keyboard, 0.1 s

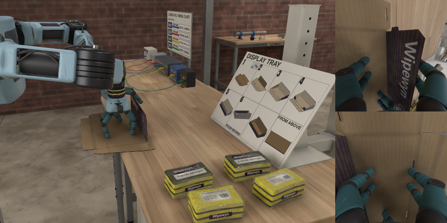R -177 444 960, 0 100 0, -96 0 -29, 69, tips 19 -43 131, 19 43 131, -19 43 131, -19 -44 131. L -158 408 1099, 58 80 18, 76 -60 23, 90, tips 19 53 131, 19 -53 131, -19 -53 131, -19 53 131. Base. Camera 460, 0 36 93, 100 1 0

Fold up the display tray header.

L> a1 f5 x1
